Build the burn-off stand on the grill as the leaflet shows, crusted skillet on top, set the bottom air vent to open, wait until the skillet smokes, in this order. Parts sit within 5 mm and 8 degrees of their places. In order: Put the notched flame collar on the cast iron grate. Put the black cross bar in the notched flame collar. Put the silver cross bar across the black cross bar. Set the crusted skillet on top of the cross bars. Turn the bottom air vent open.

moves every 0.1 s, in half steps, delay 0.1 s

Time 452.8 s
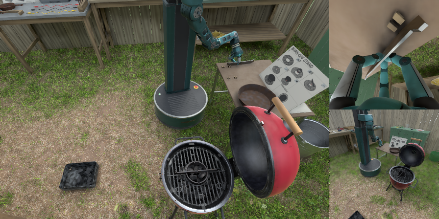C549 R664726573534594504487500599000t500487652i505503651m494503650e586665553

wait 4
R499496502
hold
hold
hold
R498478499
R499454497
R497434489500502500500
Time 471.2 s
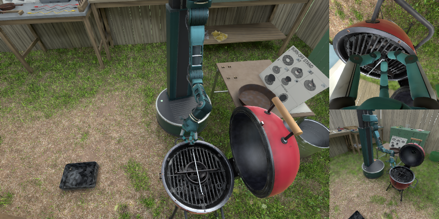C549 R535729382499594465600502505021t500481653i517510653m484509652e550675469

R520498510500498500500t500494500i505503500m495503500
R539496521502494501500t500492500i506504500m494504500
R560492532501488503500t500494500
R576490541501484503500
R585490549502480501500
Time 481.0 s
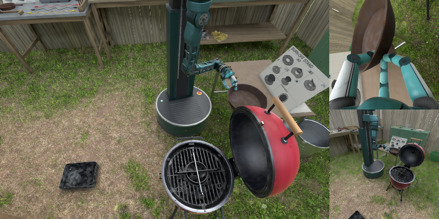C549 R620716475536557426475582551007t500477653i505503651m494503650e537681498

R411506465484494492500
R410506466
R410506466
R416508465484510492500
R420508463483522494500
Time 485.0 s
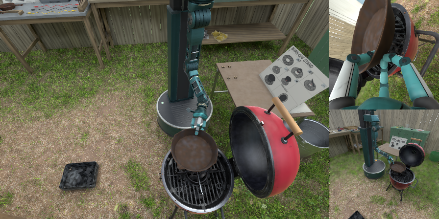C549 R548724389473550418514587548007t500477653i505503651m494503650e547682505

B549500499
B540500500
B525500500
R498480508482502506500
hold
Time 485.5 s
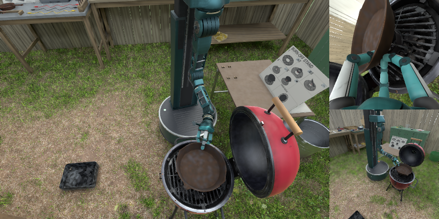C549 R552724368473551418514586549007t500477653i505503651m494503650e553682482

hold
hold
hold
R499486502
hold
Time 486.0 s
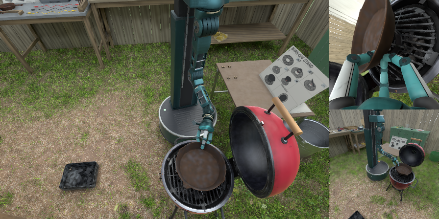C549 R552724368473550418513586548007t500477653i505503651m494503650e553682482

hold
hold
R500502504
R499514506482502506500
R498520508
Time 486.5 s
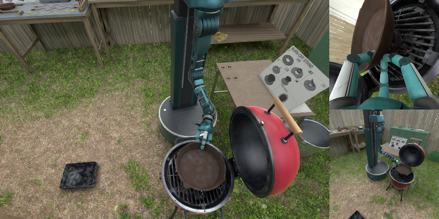C549 R552726369473550418513587548007t500477653i505503651m494503650e553682481

R497516505
R498512503
R498506503
R498496503
R498486503
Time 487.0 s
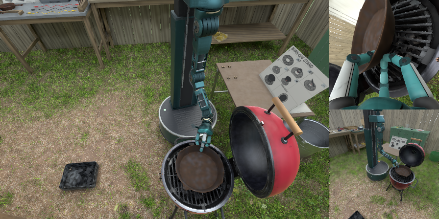C549 R552734369473550418513587548007t500476653i505503651m494503650e554682477

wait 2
R498484503
hold
R496486502481502505500
R496488500481504505500
R496490500481504505500
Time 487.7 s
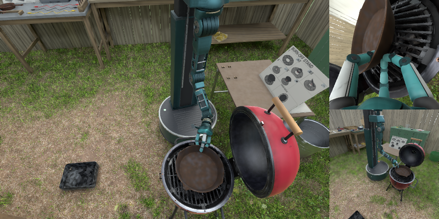C549 R552735369473549417513587547007t500477653i505503651m494503650e554682476

R496492502
R496494502
R496494502
R498494503
R497494505
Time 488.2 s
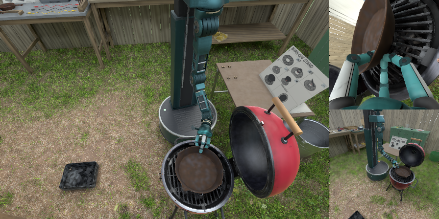C549 R552737368472548417514588546007t500477653i505503651m494503650e555682473

R498494503
R498496503
R501492503485500505500
R498490503
R496490502488502504500
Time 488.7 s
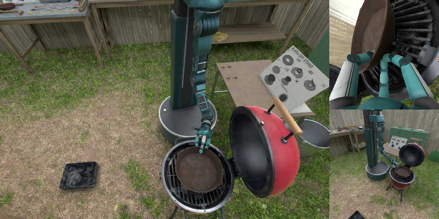C549 R552738369472546416513589545007t500477653i505503651m494503650e556682472

R498490503
hold
hold
R496490502491502504500
R496490502493502503500
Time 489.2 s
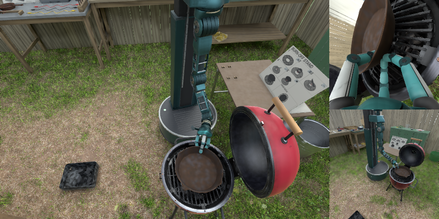C549 R552738369472547416513588545007t500477653i505503651m494503650e556682472

R495492504496502502500
R498494503499502502500
R498496503500502500500
R498498503500500500500
R498500503499500502500
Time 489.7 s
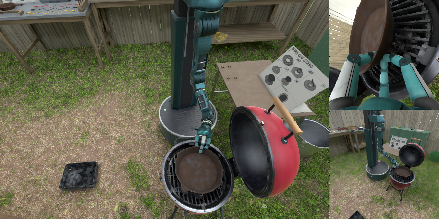C549 R552737368473553420516585551005t500480652i505503651m494503650e555682474

R500500504499502502500
hold
R500500504496500502500
hold
hold
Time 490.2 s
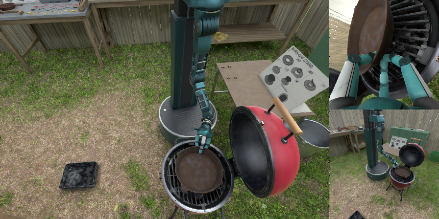C549 R552737368473556422516583553004t500481651i505503651m494503650e555682475

R499508502508500498500t500504497
Rt500489499
R498510503503500499500t500491498m526485479
Rt500491498
R502500501t500485500
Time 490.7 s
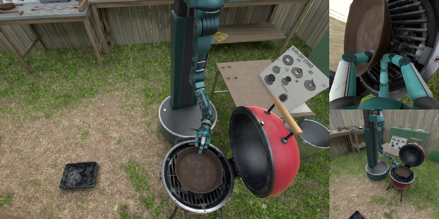C549 R551739369474560424517580557009t500473650i504503651m495503650e555682476

Rt500485502
Rt500489503
hold
hold
hold
R501492505
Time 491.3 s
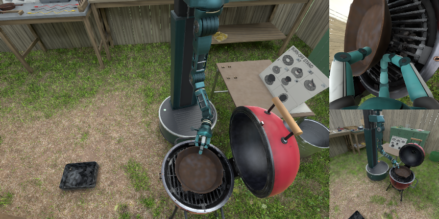C549 R551738369474559424517580557019t500457652i504503651m495503650e555682476

R503482514
R506470520
R507460523
R508448526
R507438523
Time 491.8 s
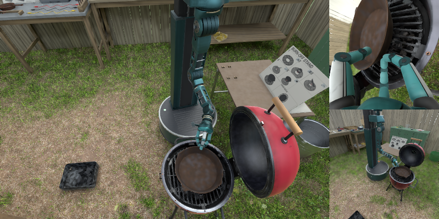C549 R553731373474560424517580557019t500458652i504503651m495503650e552682482

R506440518
R503446514
R504458509
R503470507
R501484503
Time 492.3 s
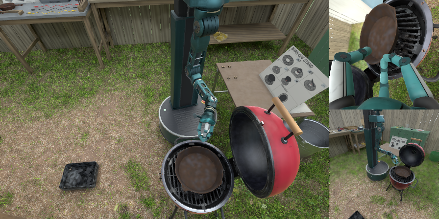C549 R554717378474560424517580557019t500458652i504503651m495503650e548680491

hold
R500500500
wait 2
B500500497
B500500491
B500500483
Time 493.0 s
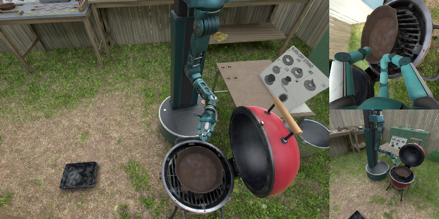C549 R554716378473559424518580557019t500458652i504503651m495503650e548680491

B500500476
B500500470
R498500499 B500500464
B500500457
B500500452
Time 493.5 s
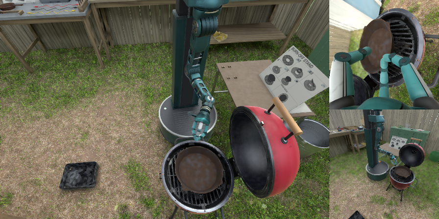C549 R543716378466559427523580555019t500458652i504503651m495503650e548680492

R499500502 B500500447
B500500442
B500500437
B500500432
B500500429
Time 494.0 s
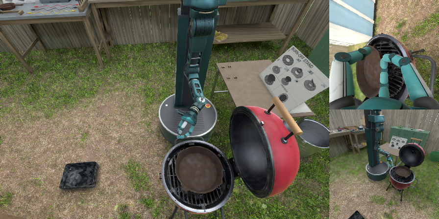C549 R518716382452559436534580549019t500458652i504503651m495503650e547680492

B500500426
B500500422
B500500420
B500500418
R500498500500502500500 B500500417
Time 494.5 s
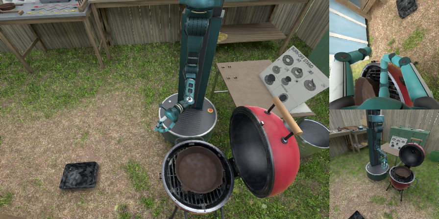C549 R488716396435560452546580537019t500458652i504503651m495503650e547680493

B500500416
B500500416
R499500502 B500500416
B500500417
R500500500 B500500419
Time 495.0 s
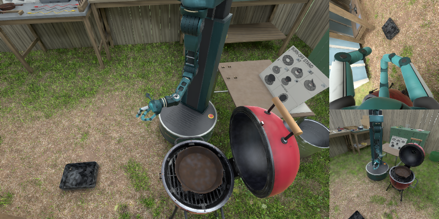C549 R460716421423560476556580520019t500458652i504503651m495503650e547680494

B500500421
B500500424
B500500426
B500500430
B500500435
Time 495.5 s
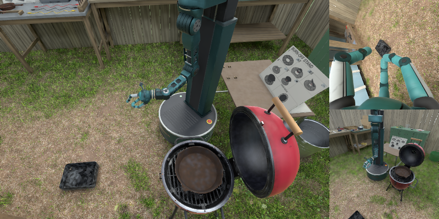C549 R443716451420560499560580503019t500458652i504503651m495503650e547680495

B500500439
B500500444
B500500449
B500500455
R501500498 B500500461
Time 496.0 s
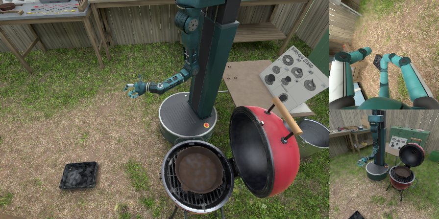C549 R436716476422560517559580489019t500458652i504503651m495503650e547680496

B500500467
B500500473
B500500480
B500500486
R499500497500498500500 B500500493
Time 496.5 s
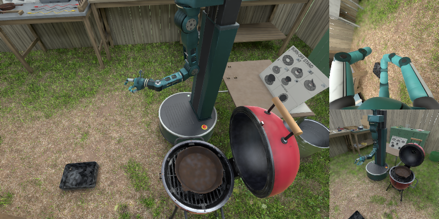C549 R434716490424560527557580482019t500458652i504503651m495503650e548680496

B502500500
R500500500 B508500505
B517500509
B526500513
B534500518
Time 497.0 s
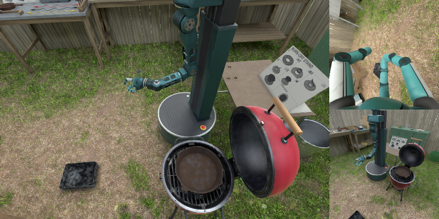C549 R431715489424559526557580483019t500458652i504503651m495503650e544680495

B541501521
B548501525
B554501526
B559502529
B563502532
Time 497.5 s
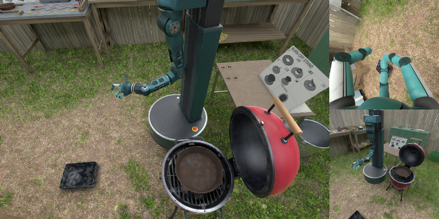C549 R406715471422559519558580488019t500458652i504503651m495503650e515680487

B566502531
B569502532
B570502534
B570502534
R501500498 B568502534
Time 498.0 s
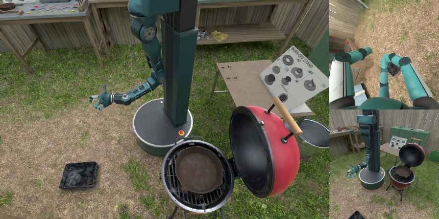C549 R377716445420560510559580495019t500458652i504503651m495503650e487680475

B566502533
B563502531
B560502529
B554502526
B548501523
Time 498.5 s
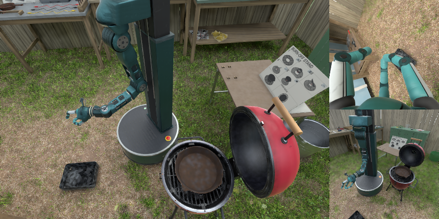C549 R351716414420560500560580502019t500458652i504503651m495503650e455680457

B542501519
B535501516
R499500502 B526501512
B517501508
B509501504
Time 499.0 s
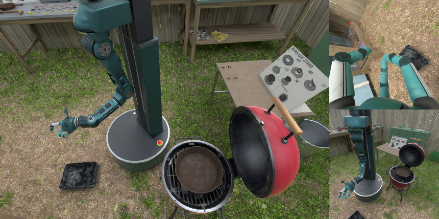C549 R335716393420560494559580507019t500458652i504503651m495503650e436680444

hold
R502498501
hold
hold
hold
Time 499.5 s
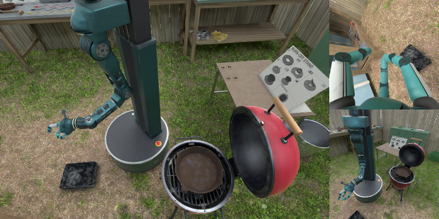C549 R335716392420560494559580507019t500458652i504503651m495503650e436680443

R509504489493502496500t500505500i506504499m492504500 B500500500
R522506476485506493500t500510500i517510501m484509502
R529508464481508489500t500511500i517510502
R536514456480510483500t500511501
R544514452479510478500t500508500i505503501m496502501
